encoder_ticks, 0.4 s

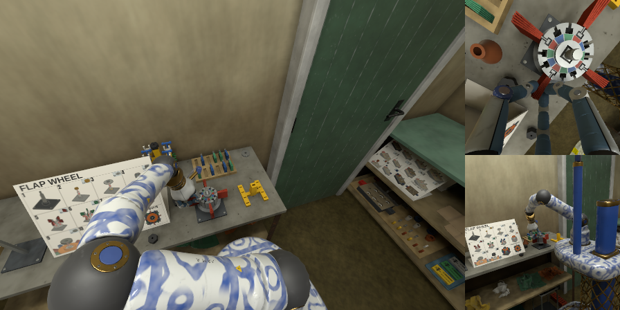R joints -86 54 -75 116 51 56 164, 429 174 96, 9 -17 -98, -99 -7 -8, 8, tips 0 -16 146, 8 7 143, -8 7 144. Torso joints 582. Base. Camera 17 127 748, 67 -21 -72, -30 -96 0
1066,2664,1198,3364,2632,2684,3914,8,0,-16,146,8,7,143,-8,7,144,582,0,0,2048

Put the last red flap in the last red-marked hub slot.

1062,2665,1197,3361,2631,2687,3919,13,0,-19,147,11,8,144,-10,8,144,582,0,0,2048
